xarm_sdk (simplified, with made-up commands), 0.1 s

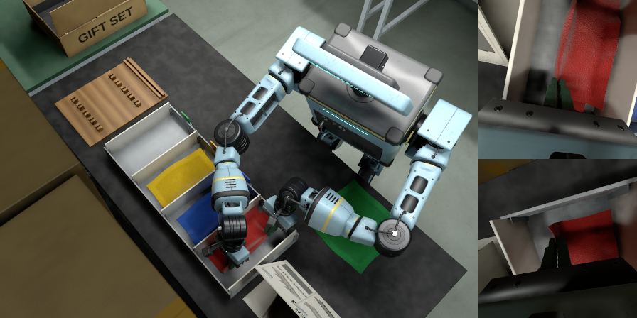R 669 -67 35, 22 8 -97, -21 -97 -13, 4. L 502 -31 37, 40 -9 -91, -20 -98 1, 4. Base. Camera 999 221 1479, -40 -30 -87, -60 80 0
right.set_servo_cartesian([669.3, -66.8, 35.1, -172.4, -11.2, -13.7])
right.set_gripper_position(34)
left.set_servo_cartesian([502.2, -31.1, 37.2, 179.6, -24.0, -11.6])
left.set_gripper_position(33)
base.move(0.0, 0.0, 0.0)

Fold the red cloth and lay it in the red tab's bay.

right.set_servo_cartesian([671.6, -53.1, 28.1, -171.8, -11.2, -13.8])
right.set_gripper_position(11)
left.set_servo_cartesian([505.6, -17.5, 31.2, 179.6, -24.0, -11.5])
left.set_gripper_position(11)
base.move(-0.3, -0.1, 0.0)
